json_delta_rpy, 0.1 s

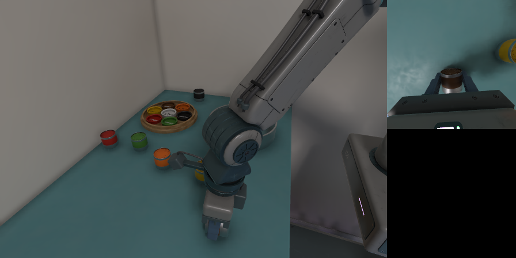R 478 315 886, 10 1 -99, 16 -99 0, 48. Base. Camera 401 565 1294, 34 -76 -55, -92 -38 -5

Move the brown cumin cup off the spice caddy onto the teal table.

{"arm": {"position": {"x": 0.4, "y": -0.2, "z": 0.0}, "grip": 0.66}}
